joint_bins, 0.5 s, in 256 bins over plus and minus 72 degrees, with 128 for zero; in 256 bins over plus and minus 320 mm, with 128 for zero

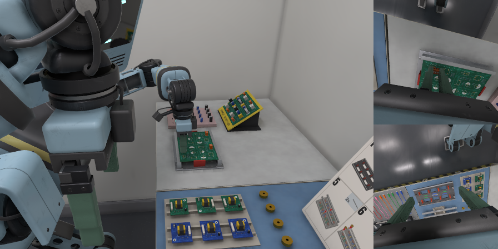R joints 47 128 30 102 140 -114 31, 317 -385 347, 0 0 -100, 0 100 0, 110. L joints 136 40 -88 117 -80 94 -103, 459 153 60, 1 0 -100, 0 100 0, 14. Torso joints 255. Base. Camera 392 -643 570, 9 88 -47, 100 -10 1

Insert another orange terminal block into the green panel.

128 128 128 128 128 128 128 255 127 125 128 127 127 127 129 19 128 128 128 128
